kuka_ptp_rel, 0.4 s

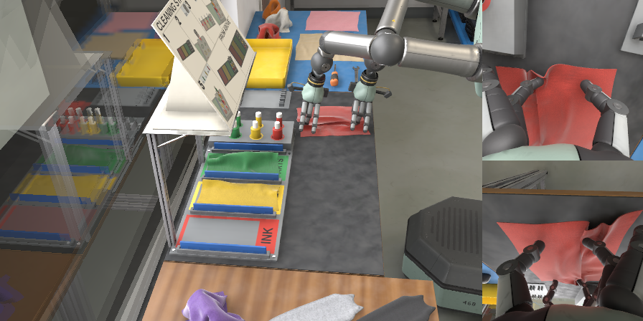R joints 110 -9 -112 89 -67 6 84, 510 109 21, 24 0 -97, -24 97 -6, 61, tips 0 -39 145, 23 103 129, 0 40 147, -23 101 131. L joints 105 20 -117 75 -65 7 -109, 687 155 21, 24 1 -97, 25 -97 6, 60, tips 0 39 145, 23 -102 129, 0 -39 147, -23 -102 129. Torso joints 604. Base. Camera 302 1888 1097, 29 -76 -58, -95 -31 -7

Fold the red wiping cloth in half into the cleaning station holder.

R: PTP_REL {A1 0.43, A2 1.87, A3 1.03, A4 1.52, A5 0.36, A6 0.08, A7 0.07}
R: GRIP(79.8)
R: SET_thumb({thumb_x 0.0, thumb_y -4.8, thumb_z 0.1})
R: SET_middle({middle_x 0.0, middle_y 4.0, middle_z -0.4})
L: PTP_REL {A1 0.93, A2 -1.53, A3 -0.18, A4 -0.97, A5 -1.79, A6 0.81, A7 0.06}
L: GRIP(79.0)
L: SET_thumb({thumb_x 0.0, thumb_y 5.0, thumb_z 0.2})
L: SET_middle({middle_x 0.0, middle_y -5.5, middle_z -0.9})
SET_base({forward 0.0, left 0.1, turn_left 0.05})
